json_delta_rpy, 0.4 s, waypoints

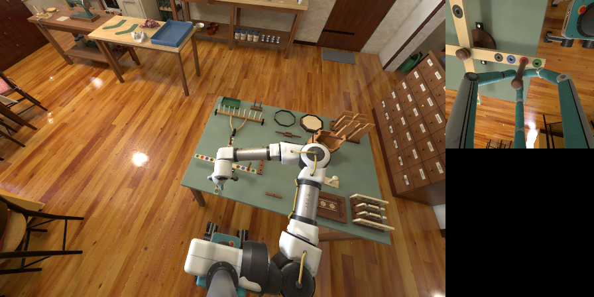R 381 113 962, 14 15 -98, -88 46 -6, 13, tips 0 -15 199, 12 6 199, -9 5 199. Base. Camera 57 10 1909, 50 11 -86, 20 -98 0

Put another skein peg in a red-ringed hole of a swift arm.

{"arm": {"position": {"x": 16.6, "y": -15.2, "z": 68.7}, "grip": 0.19, "thumb": {"thumb_x": 0.0, "thumb_y": -10.4, "thumb_z": 0.1}, "index": {"index_x": 8.6, "index_y": 5.1, "index_z": 0.0}, "middle": {"middle_x": -11.9, "middle_y": 6.5, "middle_z": 0.0}}, "base": {"forward": -0.1, "left": 0.5, "turn_left": 0.0}}
